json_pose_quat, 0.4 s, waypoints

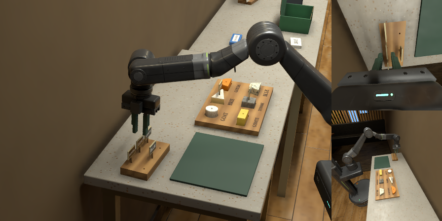R 752 -109 107, 1 3 -100, -92 38 0, 24. Base. Camera 717 1394 991, -3 -88 -48, -100 1 3
{"arm": {"position": [0.752, -0.109, 0.107], "rotation": [0.015, -0.556, 0.831, 0.009], "gripper": 0.024}, "base": [0.000, 0.000, 0.000]}

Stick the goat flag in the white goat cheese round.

{"arm": {"position": [0.752, -0.108, 0.068], "rotation": [0.015, -0.555, 0.832, 0.009]}}
